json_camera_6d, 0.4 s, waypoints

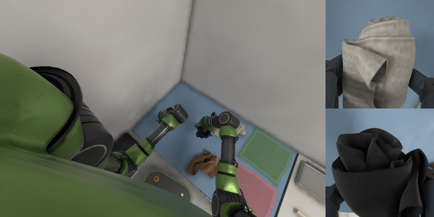R 247 142 877, 0 50 86, 88 41 -24, 22, tips 0 -20 145, 12 20 147, -12 19 146. L 14 110 895, 0 51 86, -88 -42 24, 22, tips 0 20 145, 12 -19 147, -12 -20 147. Base. Head 29 60. Camera 1757, 0 -50 -86
{"right": {"position": [0.247, 0.142, 0.877], "rotation": [0.481, -0.759, 0.440, 0.877, 0.414, -0.245], "gripper": 0.022, "thumb": [0.000, -0.020, 0.145], "index": [0.012, 0.020, 0.147], "middle": [-0.012, 0.019, 0.146]}, "left": {"position": [0.014, 0.110, 0.895], "rotation": [-0.483, 0.755, -0.442, -0.876, -0.417, 0.243], "gripper": 0.022, "thumb": [0.000, 0.020, 0.145], "index": [0.012, -0.019, 0.147], "middle": [-0.012, -0.020, 0.147]}, "base": [0.000, 0.000, 0.000], "head": [0.501, 1.043]}

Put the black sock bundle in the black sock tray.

{"right": {"position": [0.247, 0.142, 0.877], "rotation": [0.481, -0.759, 0.440, 0.877, 0.414, -0.245], "gripper": 0.022, "thumb": [0.000, -0.019, 0.144], "index": [0.012, 0.019, 0.147], "middle": [-0.012, 0.019, 0.146]}, "left": {"position": [0.014, 0.110, 0.895], "rotation": [-0.483, 0.756, -0.442, -0.876, -0.417, 0.243], "gripper": 0.020, "thumb": [0.000, 0.018, 0.145], "index": [0.012, -0.018, 0.146], "middle": [-0.012, -0.018, 0.146]}, "base": [-0.010, -0.012, 0.050], "head": [0.501, 1.043]}
